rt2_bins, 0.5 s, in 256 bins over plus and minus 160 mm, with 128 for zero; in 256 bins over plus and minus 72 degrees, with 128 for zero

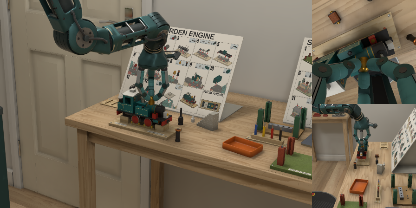R 517 5 915, -2 1 -100, -68 -73 1, 11, tips 0 -14 152, 12 7 152, -12 7 152. Base. Camera -600 -1058 1433, 69 64 -33, 69 -73 2

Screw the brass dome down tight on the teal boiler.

0 129 128 129 128 128 72 255 128 128 128 128 128 128 128 128 128 128 128 128
